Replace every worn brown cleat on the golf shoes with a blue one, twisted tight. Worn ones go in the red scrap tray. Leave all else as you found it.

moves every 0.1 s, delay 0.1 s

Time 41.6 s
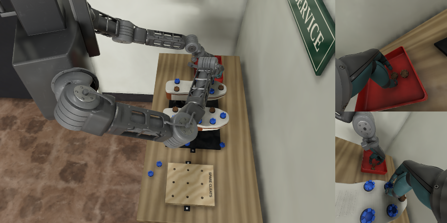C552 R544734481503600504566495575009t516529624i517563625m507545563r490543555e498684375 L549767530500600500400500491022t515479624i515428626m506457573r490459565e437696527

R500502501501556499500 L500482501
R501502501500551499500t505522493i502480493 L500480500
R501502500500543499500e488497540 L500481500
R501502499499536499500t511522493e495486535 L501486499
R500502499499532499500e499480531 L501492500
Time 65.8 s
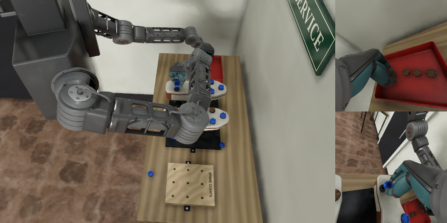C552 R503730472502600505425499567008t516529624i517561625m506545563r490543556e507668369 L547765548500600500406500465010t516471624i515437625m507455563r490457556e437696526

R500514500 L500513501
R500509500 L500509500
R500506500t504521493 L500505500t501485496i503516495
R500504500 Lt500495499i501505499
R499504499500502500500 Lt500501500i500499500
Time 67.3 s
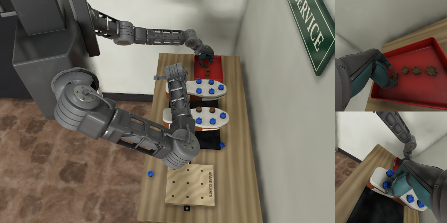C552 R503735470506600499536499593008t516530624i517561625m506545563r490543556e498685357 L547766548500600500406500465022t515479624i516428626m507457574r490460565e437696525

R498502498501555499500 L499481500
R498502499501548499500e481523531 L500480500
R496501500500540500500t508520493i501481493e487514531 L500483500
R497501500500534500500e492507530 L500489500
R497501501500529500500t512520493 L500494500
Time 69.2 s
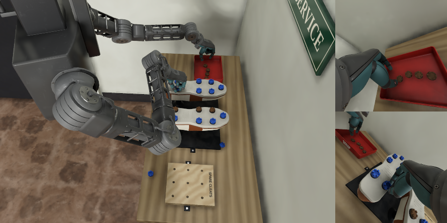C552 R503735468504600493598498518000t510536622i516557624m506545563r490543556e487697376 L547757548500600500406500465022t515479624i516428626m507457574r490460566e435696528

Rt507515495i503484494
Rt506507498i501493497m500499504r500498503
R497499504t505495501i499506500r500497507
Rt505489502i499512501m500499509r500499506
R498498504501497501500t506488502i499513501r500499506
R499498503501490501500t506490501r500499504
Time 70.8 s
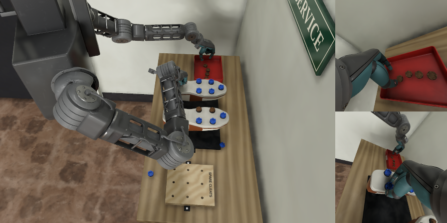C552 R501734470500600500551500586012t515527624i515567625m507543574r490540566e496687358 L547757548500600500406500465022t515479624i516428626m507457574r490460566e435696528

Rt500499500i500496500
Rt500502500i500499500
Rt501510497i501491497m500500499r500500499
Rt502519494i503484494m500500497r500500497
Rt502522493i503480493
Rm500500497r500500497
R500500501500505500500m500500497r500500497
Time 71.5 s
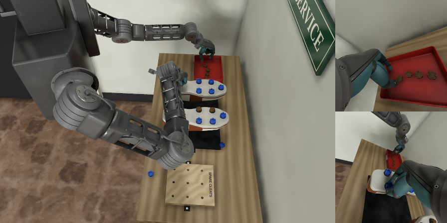C552 R502735470500600500551500586009t515530624i515564625m507543571r490540563e496687358 L547757548500600500406500465022t515479624i516428626m507457574r490460566e435696528

R500500501500517500500m500500497
R500500501500529500500m500500497r500500497
R500500500500535500500e489516521
R501500499500536500500t505521493m500500497r500501497
R501500499500535500500t508521493m500500497
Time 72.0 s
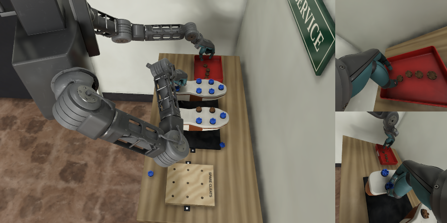C552 R501735471499600500580500560008t510530624i516563625m507543567r490540559e492694365 L547757548500600500406500465022t515479624i516428626m507457574r490460566e435696528

R501500499500533499500
R501500499499527499500t510521494m500501498r500501499
R501500498499519500500t513521494i502483494
hold
Rt516521493m500501499r500501499
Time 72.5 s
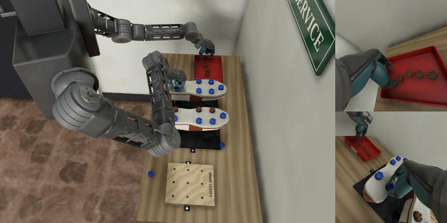C552 R501735471500600501598500519007t506530623i517562625m507544564r490542557e486698375 L547757549500600500406500465022t515479624i516428626m507457574r490460566e435696528

R500500498499501500500t517521493
R500500498
Rt517521493
Rt512518494i501486495 L500499501
Rt505507498i500494498 L500493498500503500500
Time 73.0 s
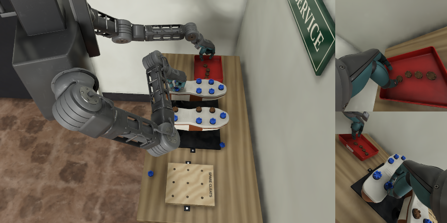C552 R502735470500600499598500518008t510531624i516562625m507545563r490543556e486698375 L547757548500600500406500465022t515479624i516428626m507457574r490460566e435696528

R500499502t499499500i500501500 L500484493500506500500
Rt500497500i501503500 L499478486500509500500
R499498502t500499500i500501500 L499476479500511500500
R499494501t501498500i500502500e503496500 L499475471500514500500
R500490500t502493500i500506500m500499502r500499502e505495500 L499475467500517500500
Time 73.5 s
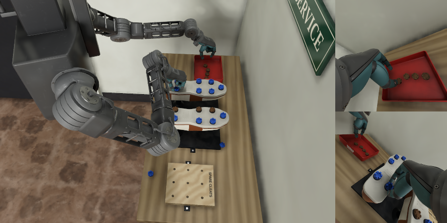C552 R501734471500600500598500518012t509528624i516565625m507545563r490543556e486698375 L547748542500600500402500478022t515479624i516428626m507457574r490460566e432696531

R502482499t504493500i500508500m500499505r500499505 L499476463500519501500
R502474497500500500500t504495501i499505501m500500506r500498506 L498478462500520501500
R506464491t503499501m500500506r500498506 L499479462500521500500
R512458483t502500500m499500506r500499505 L498481462499522500500
R520459470500501500500m499499505e515486478 L499483461499523500500e507493502
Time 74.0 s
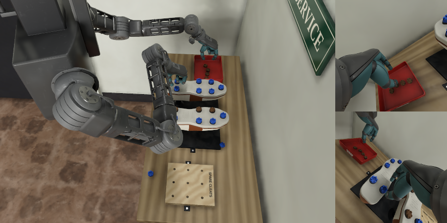C552 R503722468500600500598500518022t514521624i515572626m507544570r490540563e490694374 L546737523500600501401500512022t515479624i516428626m507457574r490460566e432694532

R526467458t501500500e514487464 L499483461499523500500
R527482447500501500500r500500501e509491450 L499484462500523500500
R525496442500501500500e501496441 L498486460499524501500
R519510440500501500500e492497436 L498487460499524501500
R514519441500501500500e485496434 L499487461499524500500
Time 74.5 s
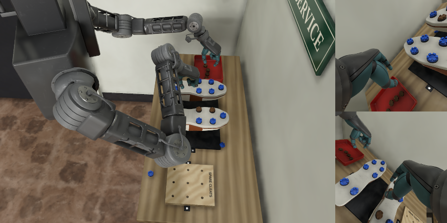C552 R515711445500600501599500516021t515521624i515572626m506543574r490540566e493690349 L545729503500600500414500551022t515479624i516428626m507457574r490460566e438691531

R507527442500501500500 L499488461500524500500
R501532444500501500500 L498489461500524500500
R494535446500501500500 L498489460500524501500
R488537449500501500500 L498490460499524501500
R482538452500501500500 L499491460499523500500
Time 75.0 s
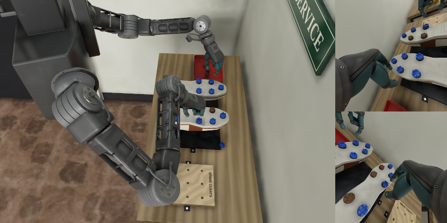C552 R517726416500600501599500515021t515521624i515572626m506543574r490540566e479686318 L544723484500600500442500582022t515479624i516428626m507457574r490460566e448688524

R477539454500501500500e470478455 L498492459500523500500
R471538457501501500500e472476461 L498492459500522500500
R468537459501502500500 L499494458500522500500
R462535462 L499495458500521501500
R457533465 L498496457500521500500
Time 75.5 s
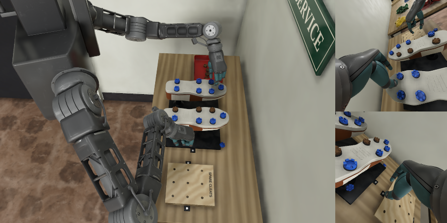C552 R503745394500600502599500512021t515521624i515572626m506543574r490540566e465675299 L543719463500600500478500598022t515479624i516428626m507457574r490460566e458684513

R453530468500501500500 L498498456500519500500
R451527472 L498500455500518500500
R453522477 L498502460500515500500
R459516483 L499504467500512500500
R469511489501501500500 L499507477500508500500
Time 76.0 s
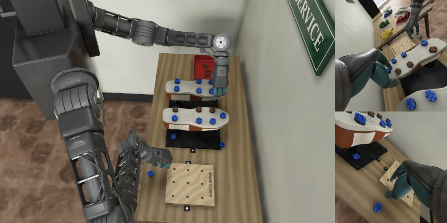C552 R480758379500600502599500511021t515521624i515572626m506543574r490540566e455670292 L542719441500600500509500600022t515479624i516428626m507457574r490460566e467679498

R479507494 L499508484500506500500e506493489
R489504497 L500507492e504493497
R495503500 L501504497e503495500
R499502500 L501502500499500500500e501498501
L500501500
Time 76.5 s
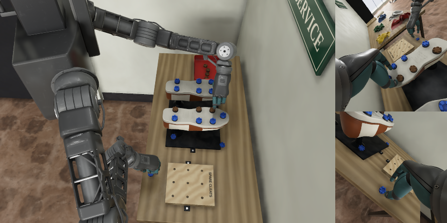C552 R471761377500600503599500510021t515521624i515572626m506543574r490540566e453670292 L542722435500600500516500599022t515479624i516428626m507457574r490460566e468677495

hold
hold
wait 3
L500500499
hold
L501500499
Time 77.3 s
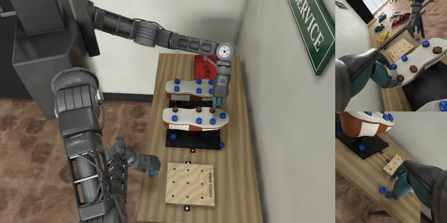C552 R471761377500600503599500510021t515521624i515572626m506543574r490540566e453670292 L542722435500600500517500599022t515479624i516428626m507457574r490460566e468677495

hold
hold
hold
R500506501499500500500 L499506500
R500513503498500499500 L498513501
R499518504498500499500 L496519501
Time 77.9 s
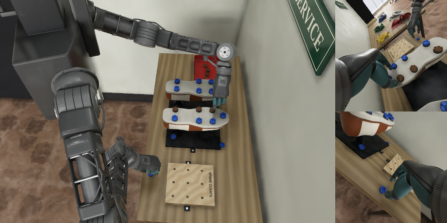C552 R472764377500600502599500511021t515521624i515572626m506543574r490540566e453672293 L542724435500600500517500599022t515479624i516428626m507457574r490460566e468678495

R498519504498500499500t500505500i500493500 L496519501t500495500i500505500
R500517502e501513507 L498518501
R500514501t500505500i500493500 L500514500i500505500
R501510500t500504500i500493500 L501510500t500496500i500505500
R500506500t500504500i500493500 L500506499t500496500i500505500e502497501
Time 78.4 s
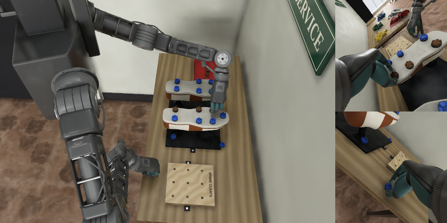C552 R471771378501600500599499511012t515527624i515565626m506543574r490540566e452678296 L541732435500600500517500599013t515474624i516434626m507457574r490460566e467680494

R500503499t501500500i500497499 Li500506500
R500501500t501508498i502491497m500500499r500500499 Lt500497499i500504499
Rt502517495i503484494m500500497r500500497 Lt501489497i502512496m500500498r500500498
Rt502523492i504479492 Lt502481494i503519493m500500497r500500497
Rt502522493i503480492m500500497r500500497 L500500501t502479493i503520492m500500497
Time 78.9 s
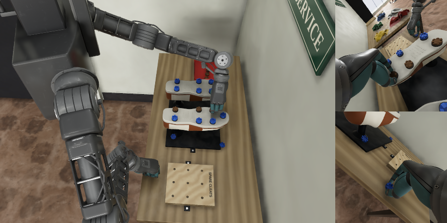C552 R471772378501600500599499511009t515528624i517562626m506544572r490540563e452678296 L541733435500600500517500599010t515472624i516437625m507457572r490459564e467679495

Rt502522493i503479492m500500497r500500497 Lt502479493i503521492m500500497r500500497
Rm500500497 Lm500500497r500500497
Rm500500497r500500497 Lm500500497
L500500501500499500500m500500497r500499497
Rt504521493i500478491m501500497r500501497 L500500501501492500500
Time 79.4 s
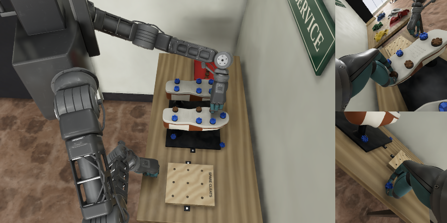C552 R471772378501600500599499511009t514528624i520562626m506544567r490540559e452678296 L541733435500600500516500599009t515471624i516437625m507457568r490459560e467679495

L499500501501483500500t503480494m500500497r500499497
Rt505521493m500500497r500501498 L499500501500477500500
L500500501500475500500
L500500501500474500500t507480494m500499498r500499499
Rt504521493m500501499r500502499 L500500501500472500500
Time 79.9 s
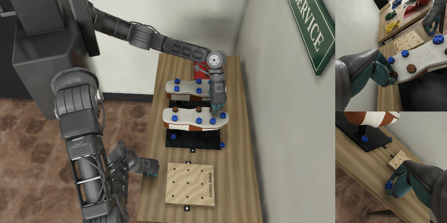C552 R471772378501600500599499511009t515528624i519562626m506544564r490541557e452678296 L541733435500600500480500598009t510471624i516438625m507456564r490458557e461686503

R500496501 L500500501500466500500t510479494r500499499
R501491501 L501500501501460500500
R506487502500498500500 L500500501501454500500
R511487503500495500500 L499500501500450500500
R518485507500492500500t505521493 L499501500500446500500
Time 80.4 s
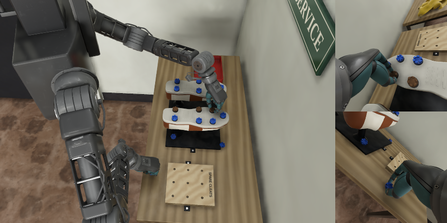C552 R474768379501600500599499514010t516528624i519562626m506545563r490543556e453676295 L541732436500600500421500562009t516471624i516437625m507456563r490457556e452694508

R524483510500489500500 L499501499501442500500
R531479513500486500500 L499500499501444500500
R534477514500483500500 L499500498501449499500
R533475516500481500500 L499500499501460499500
R531475517500480501500 L499499498501471500500t501479493i503520493m500499499e506499477
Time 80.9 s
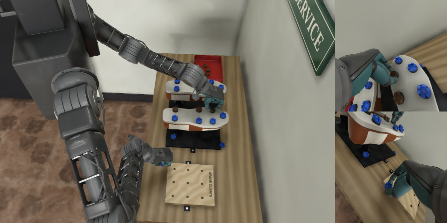C552 R488758385501600500592499538010t518528624i519562626m506545563r490543556e459668294 L541732436500600500402500478010t518471624i516437625m507456563r490457556e450700493

R530475517499479501500 L500495499501483500500e509494490
R530474518500478500500 L501491499e510491500
R529474519500477500500 L502484504500498500500e508491506
R528475519500477500500 L502480513500498501500
R526475520500477501500 L505478529500496501500t500480493
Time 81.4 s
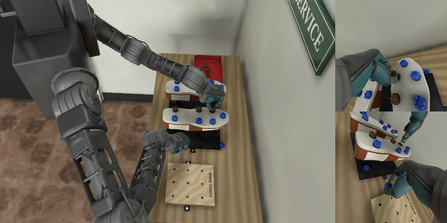C552 R503745394500600500572499570010t518528624i519562626m506545563r490543556e466663294 L541726438500600500407500463010t518471624i515437625m507455562r490457556e454697493

R525475520500476501500 L507480543500495501500
R525475520499476500500 L509485556500494500500
R524475521500476500500 L510490563500493500500
R523475522500476501500 L511498566501491500500e493496531
R524475523500476501500e527500520 L511504566501490500500t499480493i504521492e493495529
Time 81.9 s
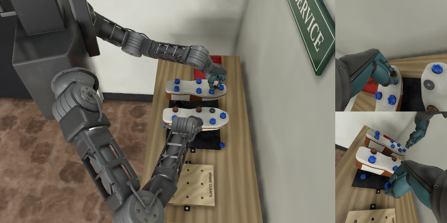C552 R516732405500600500538500592010t518528624i519562626m506545563r490543556e476662300 L546720465500600500412500452010t518470624i515437625m507455562r490457556e452695506

R524476524500476500500 L511510566500490500500e491499523
R524476525500476500500 L511514565500489500500e489502517
R523477526500477500500 L510521563500489500500
R524478528500477500500 L510526561500489500500
R524481530500478500500 L510532559500490500500
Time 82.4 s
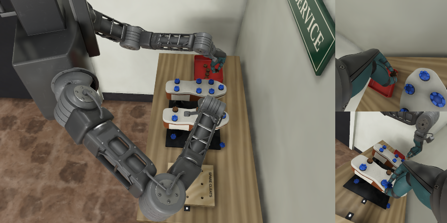C552 R529720418500600500499500600010t518528624i519562626m506545563r490543556e491664314 L552728497499600499423499437010t516470624i516437625m507455562r490457556e448695515

R525483532500479500500 L509536556501490499500
R525489534500481500500 L508540553501491499500
R524497536500482500500 L508544549500492499500
R519507531500484500500 L507543542500493500500
R513516523500488500500 L505539532500494500500
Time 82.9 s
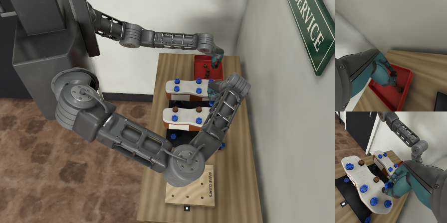C552 R541716435500600501466499594010t518528624i519562626m506545563r490543556e503667338 L556749524499600500433499426010t516470624i516437625m507455562r490457556e448694516

R507520513499492500500 L503530520
R503519506499494500500 L502521512501498499500
R501512502500496499500 L501512506
R500507500 L501506502
hold
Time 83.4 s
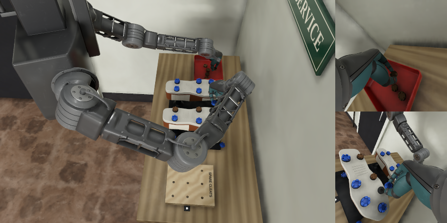C552 R542723439500600500457500590010t518528624i519562626m506545563r490543556e504670346 L557759530500600500436500423010t516470624i516437625m507455562r490457556e451693513

R500501500
L500500500
Rt501521493
hold
R500502500 L500501500
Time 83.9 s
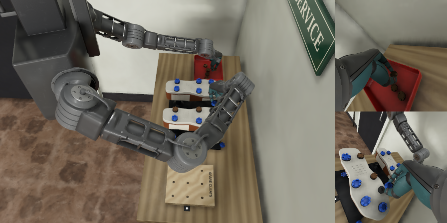C552 R542723438500600500457500590010t518528624i519562626m506545563r490543556e504670346 L557759530500600500436500423010t516470624i516437625m507455562r490457556e451693513

R500508499502500500500 L500507502
R499514499504500501500e496505496 L500513502
R498518498505500501500 L500517503
R498518498505500500500 L501517502
R499516499503500500500 L500515502
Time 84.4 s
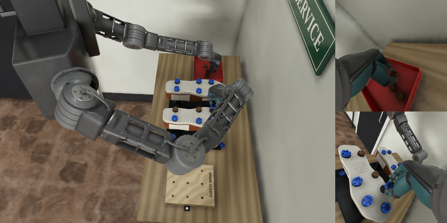C552 R542730438500600506457495590010t518528624i519562626m506545563r490543556e502673344 L557765531500600500436500423010t516470624i516437625m507455562r490457556e453692511

R500512499 L499512501
R500508500 L500508500
R500506500 L501504500t500487496i501514495
R500504500 Lt500497499i500503499
R500503500500504500500 L500501500t500501500i500498500
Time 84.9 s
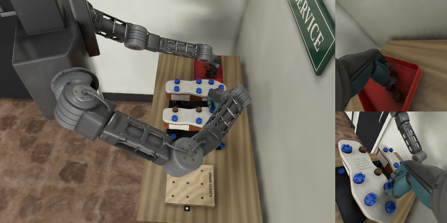C552 R542734438500600507457494590010t518528624i519562626m506545563r490543556e502675345 L557769531500600500436500423011t516471624i516436625m507455562r490457556e454691509

R500502500500518500500 Lt500503500i501496500
R500502499500533500500 L500500500t500506500i501494500m500500501r500500501
R500502499500541500500 L499499500i500494500m500501505r500502505
R500502499500543500500e483512475 Lt499503500i499497500m500502507r500503506
R500502500500544499500e476528485 L500498500t499502500i499498500m499502507r500502507
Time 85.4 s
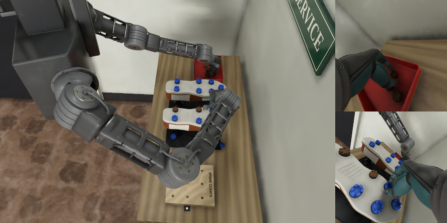C552 R542734438503600506506494600010t518528624i519562626m506545563r490543556e497676334 L557769531500600500436500423020t516477624i516429625m507456567r490459560e454691509

R500502499500545499500e474535493 L500497500i499499500m499500506r500501505
R500502499500545499500 L500495501m500500505
R500502499500547499500 L500492501m500500502r500500502
R500502499500552499500 L500487500m500500502
R500502499501555499500 L500483499e495499510
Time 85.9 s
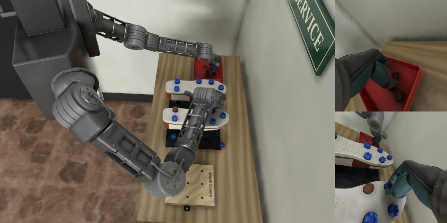C552 R541734438506600502575495566010t517528624i519562626m506545563r490543556e487691335 L557765531500600500436500423021t515478624i515428625m506457573r490460566e453692511

R501502499501551499500 L500480500
R501502499500545499500t506521494 L501480501
R501501498500538499500 L501485499499500500500
R500502498499533500500t511522493i500480492 L500491499
R500502498499528500500 L500496499
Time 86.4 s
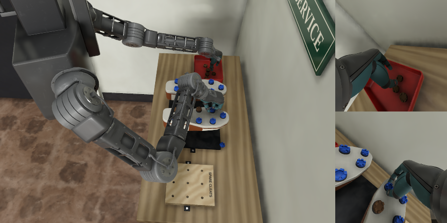C552 R541735438506600498600494500010t511528624i519560625m506545563r490543556e483701353 L557757531500600500436500423021t515478624i515428625m506457574r490460566e451692515

R500502498499523500500
R500501497500514500500t513523493
R500501498
Rt515523493
hold
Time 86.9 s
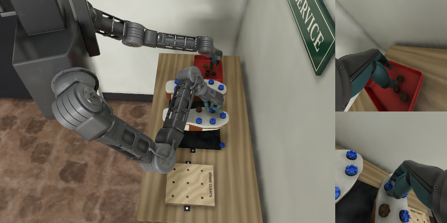C552 R541735438505600497598494480009t511528624i518560625m506545563r490543556e482702359 L557757531500600500436500423021t515478624i515428625m506457574r490460566e451692515

Rt513521494i501482493
Rt506509498i500492497 L499494497500502500500
Rt500499500i500501500 L497486492500506500500
R500500499t500497500i500503500 L495476483500514500500
Rt501500500i500501500 L492469475500521500500
R500496500t501498500i500502500 L490463467500528500500
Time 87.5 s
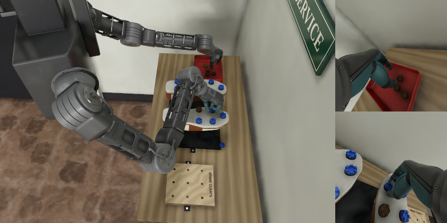C552 R541735437505600496598494479013t511525624i519563625m506545563r490543556e482702359 L556750526500600500427500432021t515478624i515428625m506457574r490460566e445694520

R500491501t501494500i500507500m500500501r500499501 L488462463500533500500
R500482499501500499500t502493500i498509500m500499505r500498505 L487464459500537501500e484495524
R499475496502500499500t503497500m500498507r500499505 L487467458499539501500
R497469485504499498500i498503500m500499507r500499505e503495482 L487470457499540501500
R495466474506498498500i498501500m500500506r500499505e499495468 L487474457499541500500
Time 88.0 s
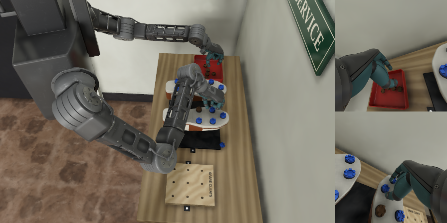C552 R541727436506600498598493479022t513520624i517572626m506543569r490542560e484701357 L549733507500600500401500486021t515478624i515428625m506457574r490460566e438692530

R488479459509498497500r500499505e487499450 L487478455499541500500
R481497450511498496500e472502435 L487481455499542501500
R473518450512498496500t501501501m500500501e459500427 L486483454499542501500
R469531457512497496500e452494430 L486485454499541500500
R466541468513497496500e450489438 L486488453499541500500
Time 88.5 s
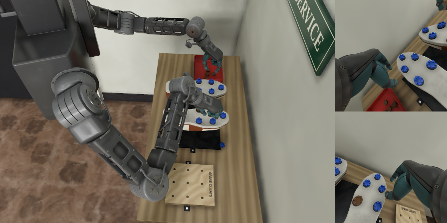C552 R533724416512598516598491481022t515521624i515572626m506543573r490541566e469700325 L542722485500600501416500554021t515478624i515428625m506457574r490460566e441688532

R464546477513497495500e452486448 L486490452499541501500
R462547486514497496500e456487461 L485493450499541501500
R460547494514497496500e459491473 L485495449499540500500
R457545502513498496500e462499486 L484499447500538500500
R455542510512498496500 L483502445500537500500
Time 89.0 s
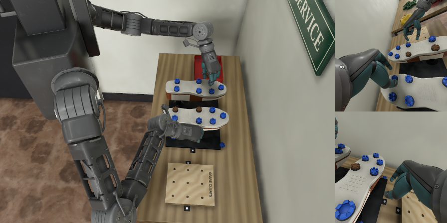C552 R514746408517590539598488483021t515522625i515572626m506543574r490541566e447695307 L535718460500600500471500596021t515478624i515428625m506457574r490460566e453685522

R459534515510498497500 L484504449500532500500
R465526518508498498500 L486506456500525500500
R476516517505499499500 L490507468500517501500
R484510513503500499500 L494506479500510501500
R493505508 L497504489500505500500
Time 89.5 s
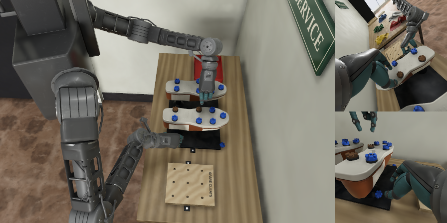C552 R496760416519583552598487484021t515522625i515572626m506543574r490541566e434701311 L527721438500600500516500599021t515478624i515428625m506457574r490460566e461684508

R497503504 L499503495
R500501502 L500502499500501500500
hold
L500500500
R500500500
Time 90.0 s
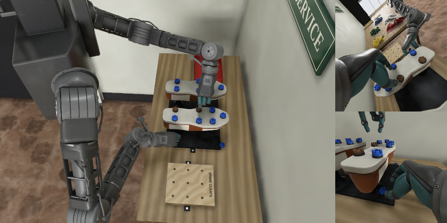C552 R495761418520583552598487484021t515522625i515572626m506543574r490541566e434702312 L527722436500600500520500598021t515478624i515428625m506457574r490460566e461684507

hold
R500502501 L500502501
R501506505 L499508501
R502511508 L497514501
R502514511499500501500 L496518501
R503515511 L497519501t500496500i500505500
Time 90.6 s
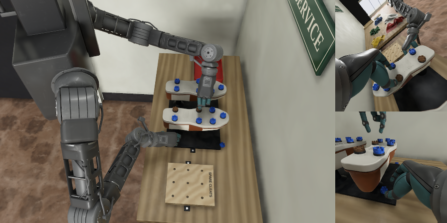C552 R495764420520583552598487484021t515522625i515572626m506543574r490541566e433704315 L526725436500600500520500598021t515478624i515428625m506457574r490460566e460686507

R503514510 L498517500
R503511507t500506500i500494500e503506509 L500513500t500496500i500505500
R502507504e503504506 L500509499t500497500i500505500
R501504502t500506500i500494500e502502503 L500506500t500497500i500505500
R500502501t500506500i500494500 Lt500497500i500506500
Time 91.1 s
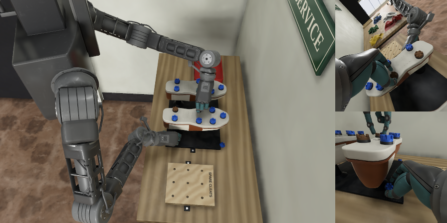C552 R496769424519583552598487484014t515526625i515568626m506543574r490541566e434707320 L526732436500600500520500598013t515474624i515434626m506457574r490460566e458688507

R500502500i500494500 Lt500501500i500506500
Rt500502499i500497499 Lt500496499i500506498
Rt500510497i501490497m500501499r500500499 Lt501487497i502513496m500500497r500500498
Rt501518494i503483494m500500497r500500497 Lt502479494i503519492r500500497
Rt501523492i504479492 Lt502479493i503520492m500500497
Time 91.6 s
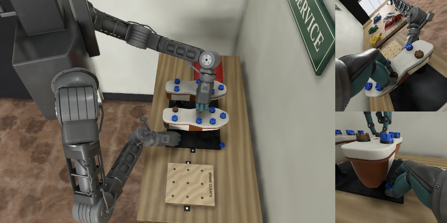C552 R496769424519583552598488484010t516528625i515564625m506544573r490541565e434707320 L526733436500600500520500598010t515472624i515438626m506456573r490460565e458688507

Rm500500497r500500497 Lt503478493i504521492m500500497r500500497
Rm500500497r500500497 Lm500500497r500500497
Rm500500497 Lt503479494m500500497
Rm500500497r500500497 L500500500500494500500m500500497r500499497
L500500500500485500500
